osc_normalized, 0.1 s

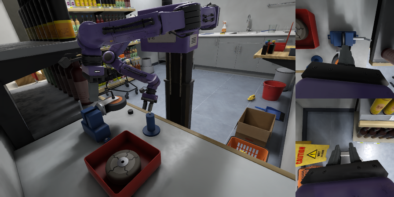R 306 -19 746, 50 2 -87, 11 -99 4, 28. L 662 39 1026, 20 -5 -98, -27 -96 0, 0. Base. Camera 912 505 1252, -69 -57 -45, -60 79 -8

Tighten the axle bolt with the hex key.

[0.000, 0.000, 0.000, 0.000, 0.000, 0.000, 0.40, -0.038, -0.058, 0.001, 0.000, 0.000, 0.000, 1.00, 0.000, 0.000, 0.000]
